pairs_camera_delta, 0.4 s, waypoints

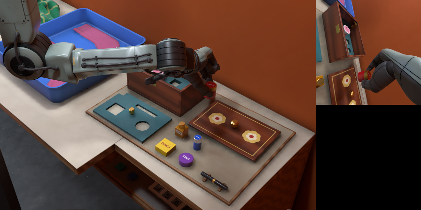R 149 -56 1216, 52 62 59, 12 -73 67, 18, tips 20 30 148, 21 80 150, 8 54 76, -13 52 67. Camera 891, 0 -77 -64

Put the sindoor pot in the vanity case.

position x=-46 y=-79 z=+96 rotation rx=+0.0 ry=-9.1 rz=-7.5 grip=-16 thumb thumb_x=+1 thumb_y=+9 thumb_z=-2 index index_x=+1 index_y=-9 index_z=-2 middle middle_x=+0 middle_y=-1 middle_z=+1 ring ring_x=+0 ring_y=+0 ring_z=+0
